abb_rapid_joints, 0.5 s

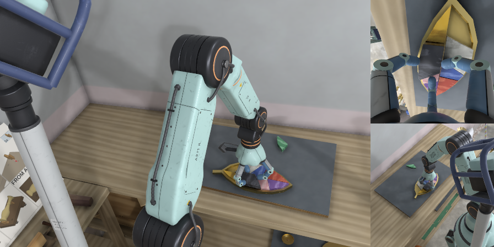R joints 21 23 120 4 32 11, 356 -147 44, -6 1 -100, 81 -58 -5, 46, tips 0 -36 136, 24 14 132, -25 14 133. Torso joints 272. Base. Camera -402 -207 900, 74 25 -62, 22 -97 -13
MoveAbsJ [21.0,23.2,120.5,4.4,32.1,10.9], vmax, fine, tool0;
g_MoveTo 45.7;
Set_thumb [0.0,-35.6,136.4];
Set_index [24.1,14.4,132.3];
Set_middle [-25.1,14.2,132.5];
Set_torso [272.3];
Set_base [0.0,0.0,0.0];

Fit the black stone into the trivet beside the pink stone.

MoveAbsJ [20.9,24.6,120.1,4.5,31.0,10.8], vmax, fine, tool0;
g_MoveTo 31.1;
Set_thumb [0.0,-26.8,132.5];
Set_index [21.8,8.0,130.3];
Set_middle [-22.2,9.9,130.6];
